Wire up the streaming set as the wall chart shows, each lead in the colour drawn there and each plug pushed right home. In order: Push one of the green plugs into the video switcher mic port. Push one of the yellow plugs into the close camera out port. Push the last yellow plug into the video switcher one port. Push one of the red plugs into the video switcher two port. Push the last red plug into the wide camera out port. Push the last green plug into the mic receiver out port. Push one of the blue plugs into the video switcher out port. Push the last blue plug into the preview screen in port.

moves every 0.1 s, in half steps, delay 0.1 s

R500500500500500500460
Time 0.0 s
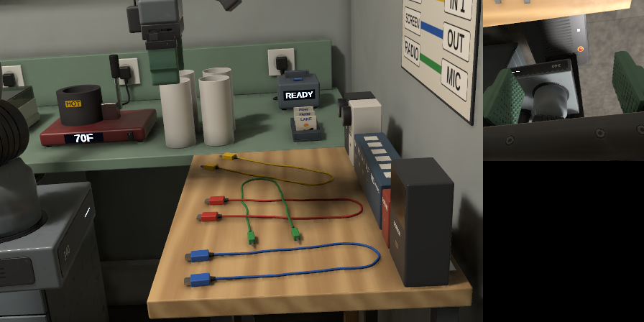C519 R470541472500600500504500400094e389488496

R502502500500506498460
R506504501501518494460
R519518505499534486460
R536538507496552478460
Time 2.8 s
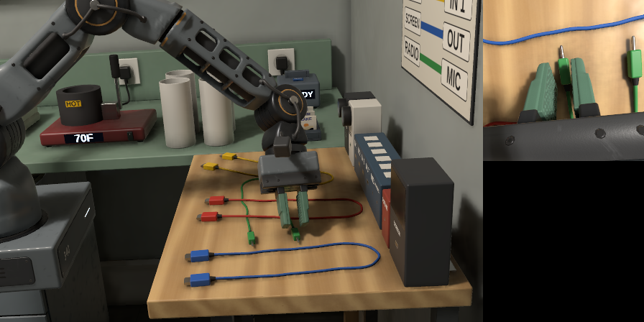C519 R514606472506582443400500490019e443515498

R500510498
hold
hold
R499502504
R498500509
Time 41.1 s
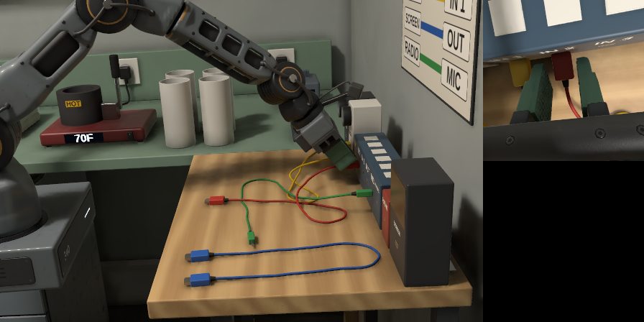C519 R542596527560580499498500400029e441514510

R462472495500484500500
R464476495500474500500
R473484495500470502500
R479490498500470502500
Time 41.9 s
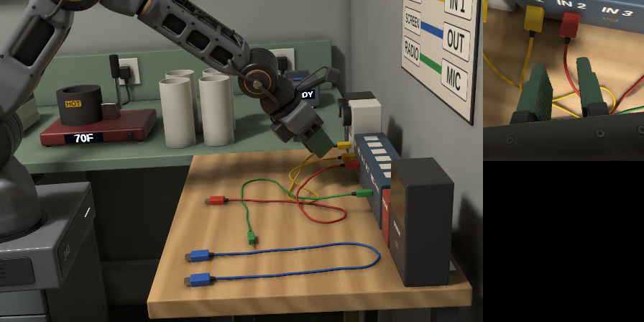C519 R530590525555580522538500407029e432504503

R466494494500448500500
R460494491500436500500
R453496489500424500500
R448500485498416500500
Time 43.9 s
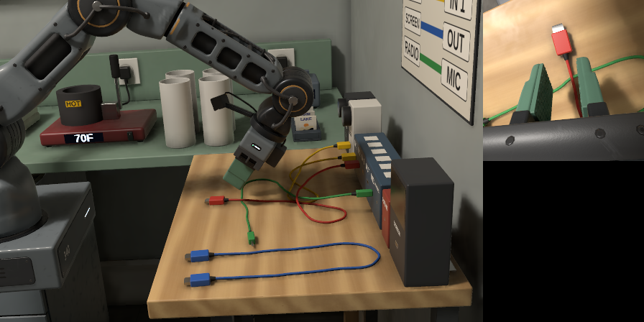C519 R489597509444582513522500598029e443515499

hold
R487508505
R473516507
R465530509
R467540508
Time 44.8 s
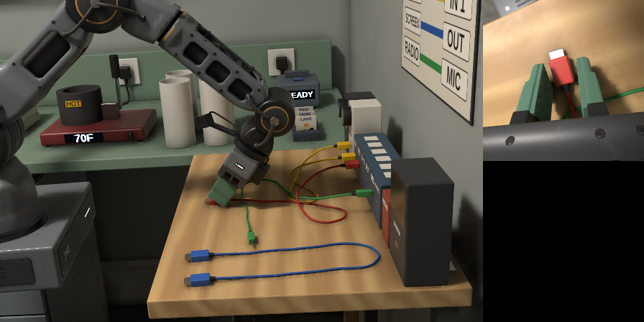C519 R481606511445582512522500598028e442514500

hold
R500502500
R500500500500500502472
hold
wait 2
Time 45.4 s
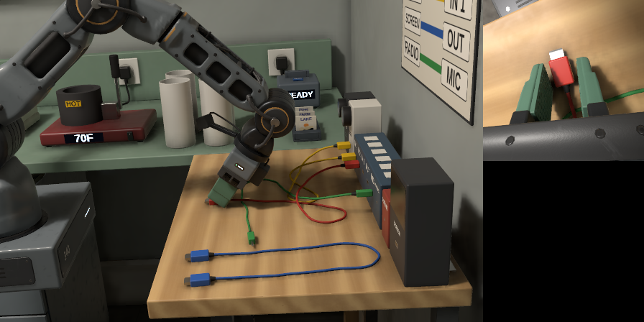C519 R481606511444582512522500598023e442514500

R500500502
hold
hold
hold
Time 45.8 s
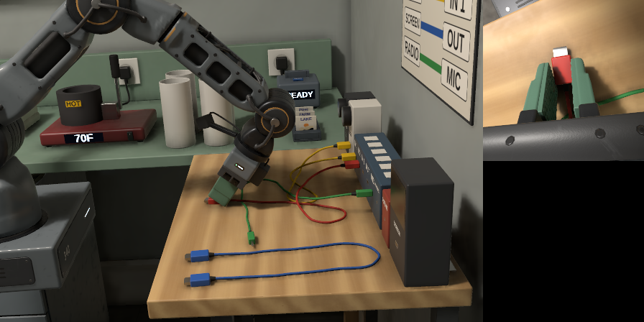C519 R481606511444582513522500598019e442514500

R502484502500502500500
R503466506500510500500
R512456520500538500500
R521456537500566500500
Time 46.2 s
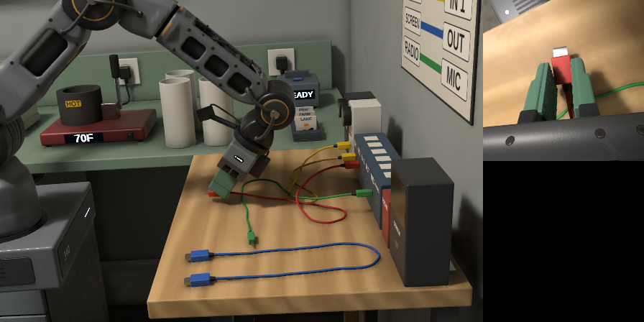C519 R483599515448582523541500591019e440511499

R532462553500580500500
R541468564502586502500
R548474572502586502500
R553476575502586500500
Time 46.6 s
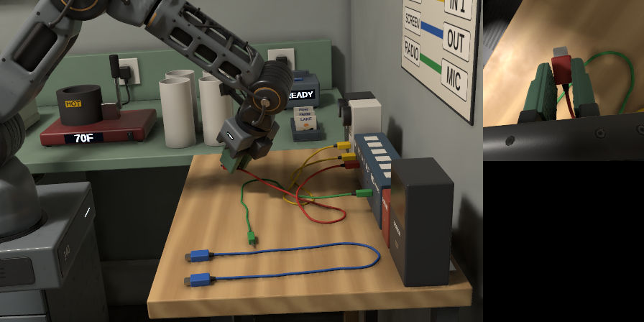C519 R491593527468581548583500555019e435507499

R554482579502586500500
R558484581502586500500
R560488578502584500500
R561488576500582500500
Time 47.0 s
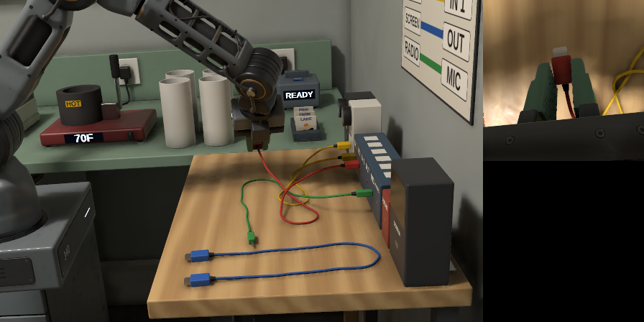C519 R505589546507581558599501487019e431504504

R561490574500582498500
R558492570500578498500
R550494560502570498500
R542496551502560498500
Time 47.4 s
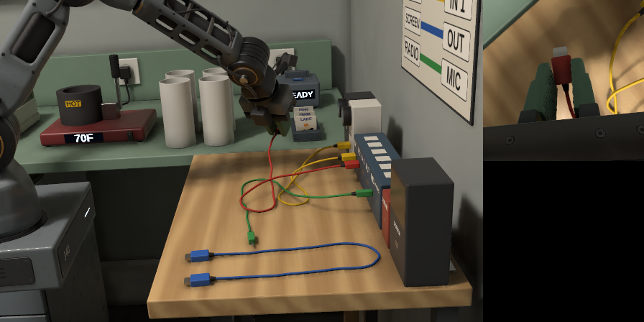C519 R515588559534581548581501441019e429504512

R536496540500552498500
R531498533500544498500
R526498528500538500500
R523498524500536500500
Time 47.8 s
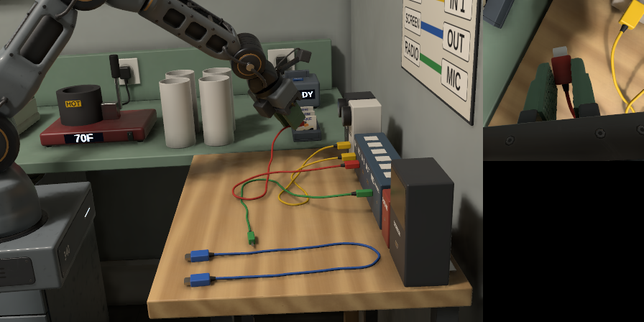C519 R522587566549581533556500417019e430507518

R523500522502536500500
R522498520502536500500
R526498519500542500500
R528500521500548500500
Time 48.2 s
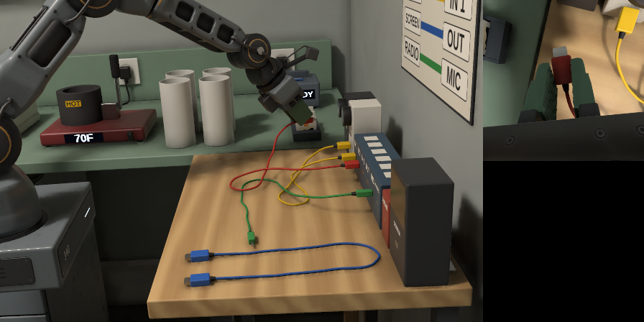C519 R528587572557581515526500403019e433511524

R528500517500550498500
R527498511500546498500
R523498506502530498500
R521500502502514500500
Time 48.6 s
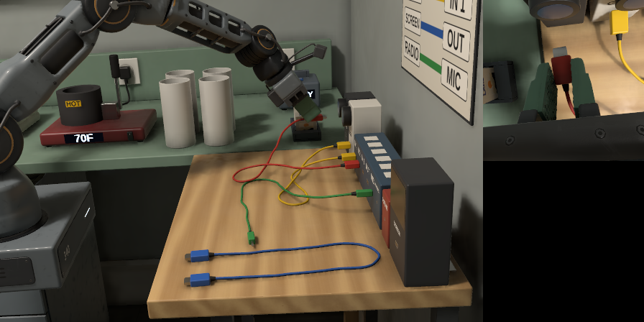C519 R534587574560580499498500400019e437519530

R513500502500504500500
hold
hold
hold
R504514499
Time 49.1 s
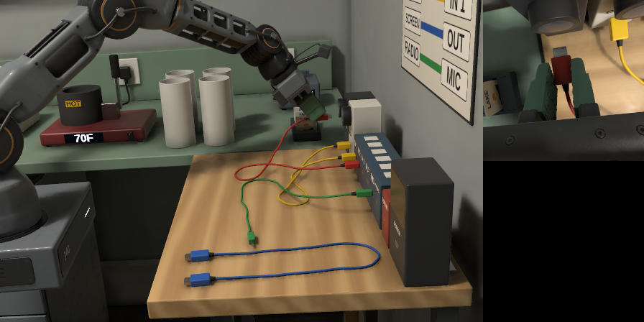C519 R535587574560580498497500400019e438520531

R508530499
R514542497
R516540499
R518534499
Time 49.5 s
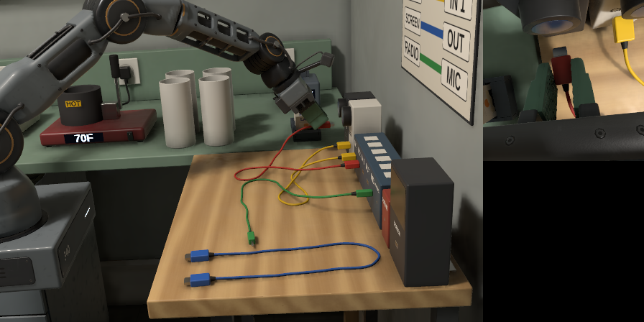C519 R537594574560580498497500400019e441525532

R518522499
R518510499
R514504499
R514500499
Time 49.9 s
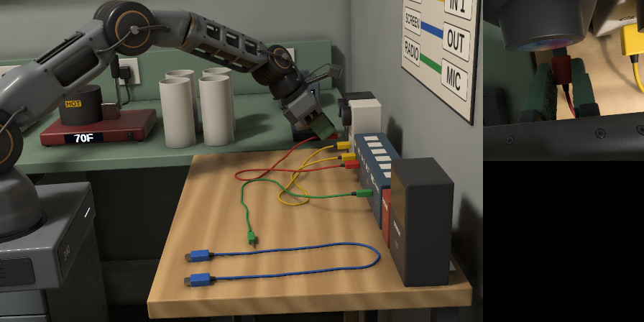C519 R541598574560580498497500400019e444530533

R514500499
R514500499
R516500499
R522500500
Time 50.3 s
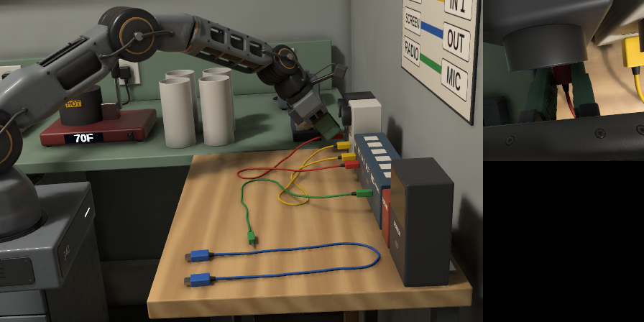C519 R543598574559581498497500400019e445532533

R524500499
R522500500
hold
R520502498
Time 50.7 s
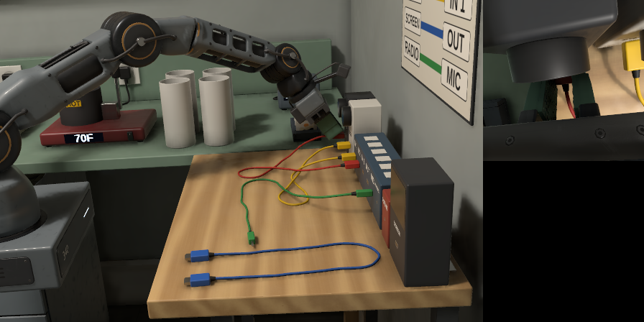C519 R544598574558581498497499400019e446534533

hold
hold
R508500499
R498500500
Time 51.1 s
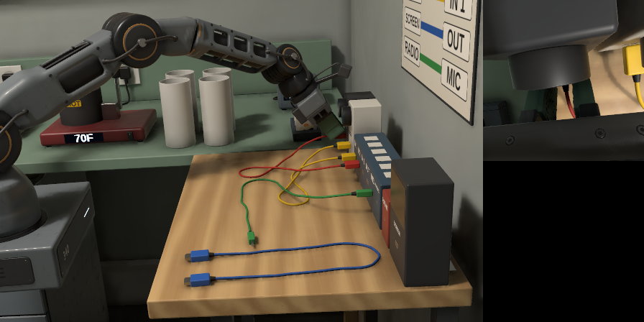C519 R545598574559581498498500400019e446534533

R496500499
R496500499
hold
hold
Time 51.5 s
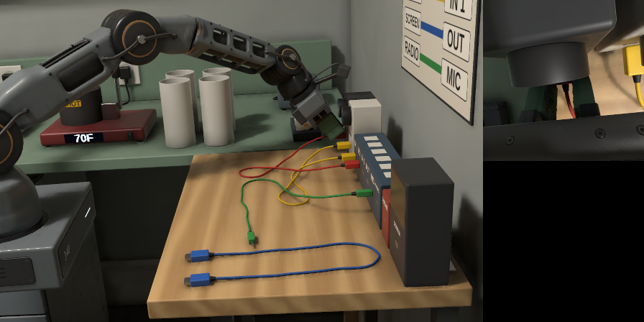C519 R545598574560580499498500400019e445533533

R500500500500500500500
hold
hold
hold
R498500500500500500510
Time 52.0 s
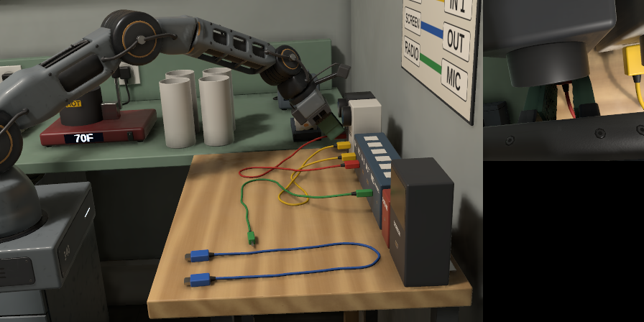C519 R545598574561580499498500400019e445533533

hold
hold
hold
hold
hold
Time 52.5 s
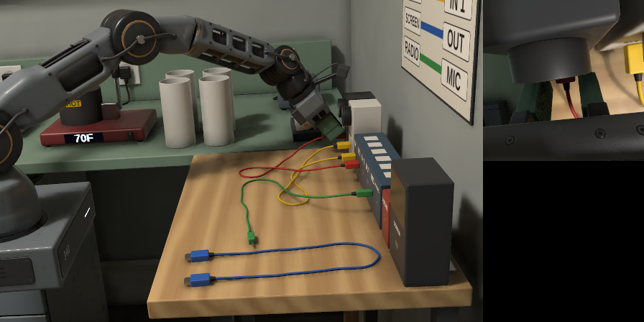C519 R544598574561580499498500400029e445533533

R499498496
R489488494
R476476490500502502500
R457466467500512502500
R441464434500524500490
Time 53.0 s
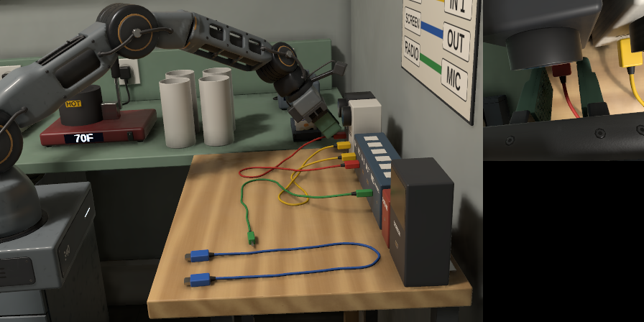C519 R541595572560580498496500400029e441525531

R436470408500536500500
R439482393500546502500
R442490387498548502500
R444494384498548502500
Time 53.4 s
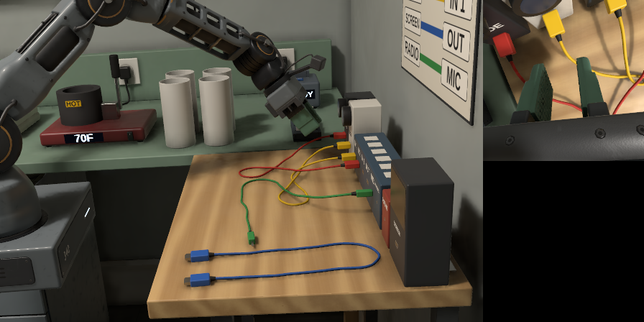C519 R527589552557580482468501405023e432510523

R445498382500548502500
R445500382500548502500
R445502382500548502500
R447504382500550502500
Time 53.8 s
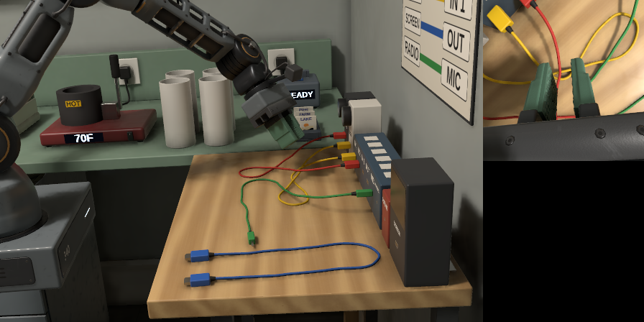C519 R514589523545581462434501425019e426502514

R449508381500552502500
R449510381500552502500
R449514381500556502500
R450518385500558502500
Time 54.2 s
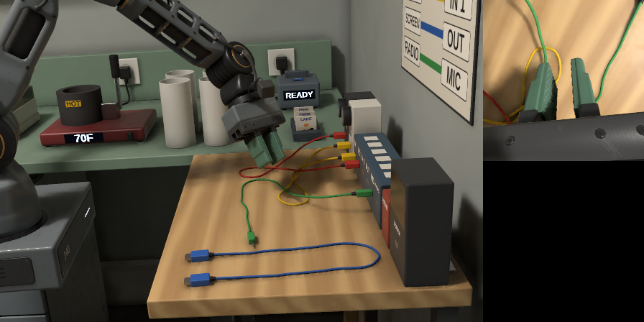C519 R502591498526582448410501456019e424500507

R459520404500556502500
R467524425500552502500
R481524451500536500500
R491522473500516500500
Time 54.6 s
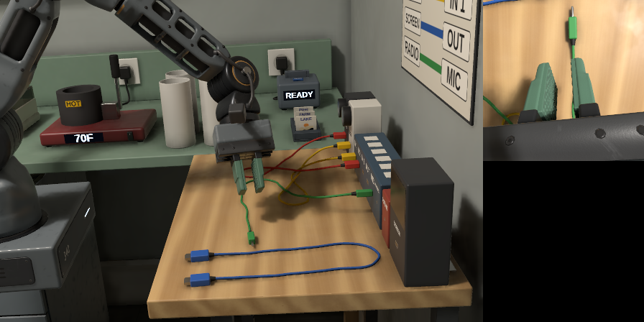C519 R495596481506582443400500490019e427501501

R498512490
R500506498
hold
R500500500
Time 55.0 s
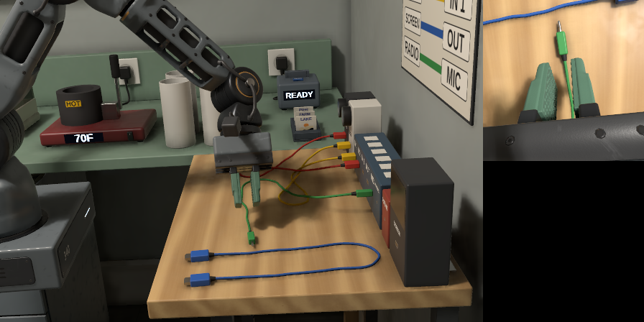C519 R495597480505582443400500492019e428502501

hold
hold
R501506486
R505516473
R504532467
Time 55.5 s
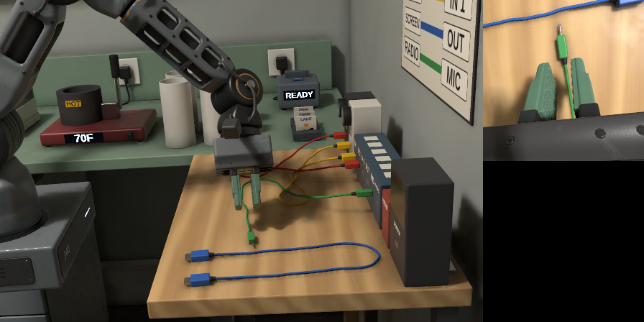C519 R495599477504582443400500492019e430503500

R504542469
R502536479
R502524491
R500512498
